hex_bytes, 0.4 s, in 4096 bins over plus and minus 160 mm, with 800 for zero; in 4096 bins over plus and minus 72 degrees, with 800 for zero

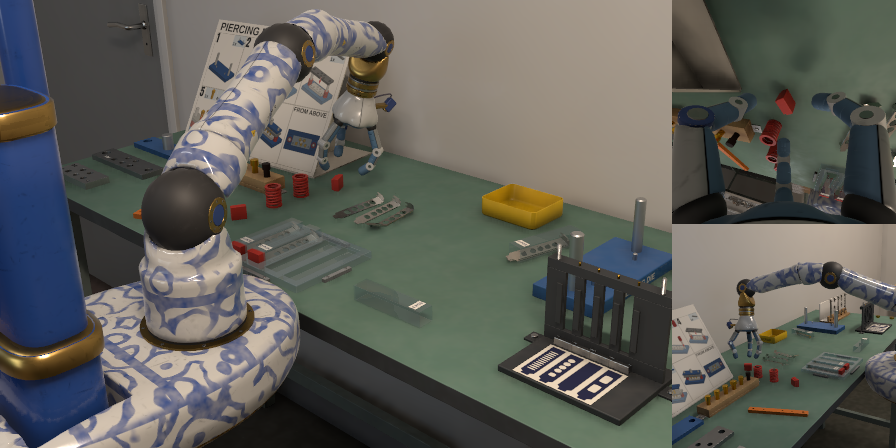R -14 604 1716, -27 96 10, 17 15 -97, 71, tips 0 -43 146, 37 22 146, -38 21 145. Base. Camera 663, -2 40 92, 100 4 0

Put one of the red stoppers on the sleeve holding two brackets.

800800800800800800A3F80088D80C7967C482887E7BE80D800800800
